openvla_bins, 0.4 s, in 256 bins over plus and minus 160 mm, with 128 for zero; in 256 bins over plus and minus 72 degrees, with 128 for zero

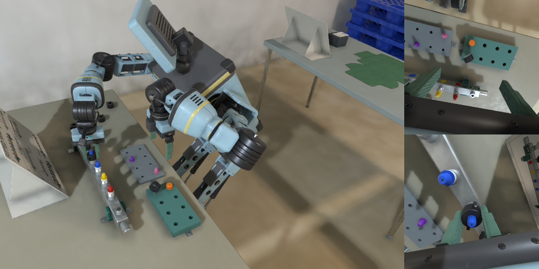R -428 81 1328, -7 79 60, -95 13 -28, 33. L -141 36 1157, -7 80 60, 52 54 -66, 110. Base. Camera 994, 8 -79 -60

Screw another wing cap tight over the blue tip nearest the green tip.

128 128 128 122 194 178 61 128 128 128 128 128 128 255 128 128 128
